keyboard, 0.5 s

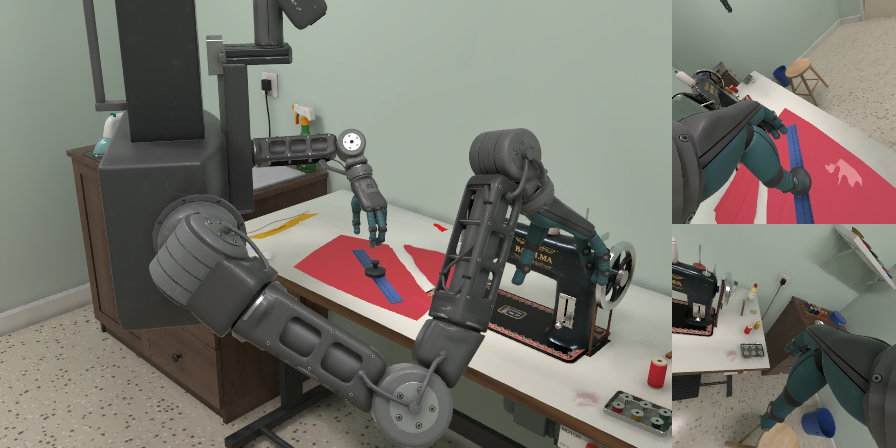R 328 474 965, 0 100 0, 99 0 17, 96, tips 15 -12 123, 21 106 124, 4 106 125, -12 107 122. L 71 680 1603, -1 100 0, -49 0 87, 69, tips 15 -5 124, 24 -89 126, 6 -89 126, -10 -40 66. Base. Camera 801, 0 38 93, 100 0 0

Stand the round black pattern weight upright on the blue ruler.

L> a38 r58 s37
